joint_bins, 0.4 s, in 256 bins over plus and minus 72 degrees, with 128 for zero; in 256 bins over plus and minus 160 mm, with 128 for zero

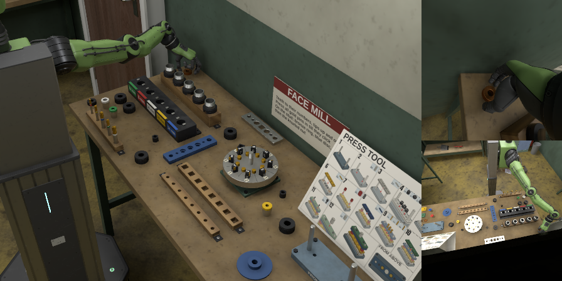R joints 43 54 24 -76 82, 353 -761 815, 0 0 -100, -56 -83 0, 52, tips 15 13 124, 24 81 125, 6 80 125, -10 40 66. Torso joints 647. Base. Camera -1534 107 2063, 70 -36 -62, -47 -89 -1

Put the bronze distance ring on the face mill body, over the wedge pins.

128 128 128 128 128 109 128 133 128 129 124 128 128 124 128 128 128 128 128 128 128 128
